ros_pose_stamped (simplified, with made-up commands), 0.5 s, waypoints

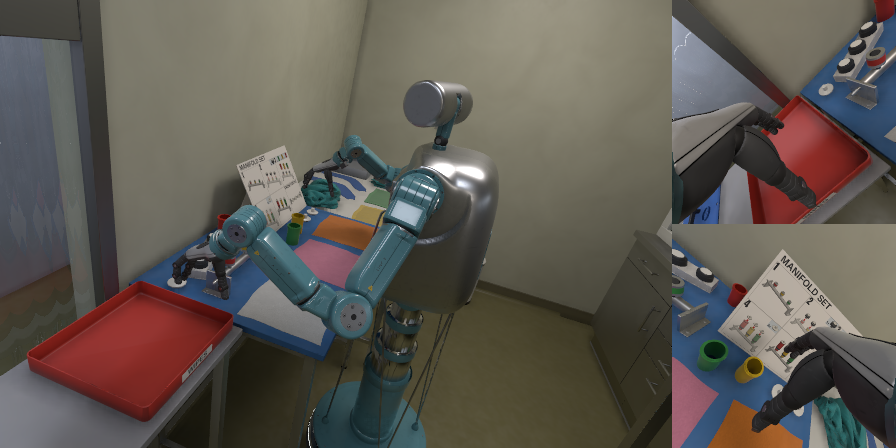R 464 -237 201, 0 0 -100, 100 0 0, 96, tips 15 -12 123, 21 106 124, 4 106 125. L 429 492 176, 0 0 -100, -100 0 0, 96, tips 15 12 123, 21 -106 124, 4 -106 125. Base. Camera -43 1111 724, 26 -87 -41, -92 -36 17
right_pose: {position: {x: 0.4641, y: -0.2373, z: 0.2008}, orientation: {x: 0.707, y: 0.707, z: 0.000, w: 0.000}}
right_gripper: {position: 0.0960}
right_thumb: {thumb_x: 0.0150, thumb_y: -0.0120, thumb_z: 0.1231}
right_index: {index_x: 0.0212, index_y: 0.1056, index_z: 0.1243}
right_middle: {middle_x: 0.0040, middle_y: 0.1063, middle_z: 0.1253}
left_pose: {position: {x: 0.4286, y: 0.4916, z: 0.1761}, orientation: {x: 0.707, y: -0.707, z: 0.000, w: 0.000}}
left_gripper: {position: 0.0960}
left_thumb: {thumb_x: 0.0151, thumb_y: 0.0119, thumb_z: 0.1231}
left_index: {index_x: 0.0212, index_y: -0.1056, index_z: 0.1243}
left_middle: {middle_x: 0.0041, middle_y: -0.1061, middle_z: 0.1253}
base: {forward: 0.0000, left: 0.0000, turn_left: 0.000}

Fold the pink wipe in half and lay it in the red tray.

base: {forward: -0.0200, left: -0.0184, turn_left: 0.012}
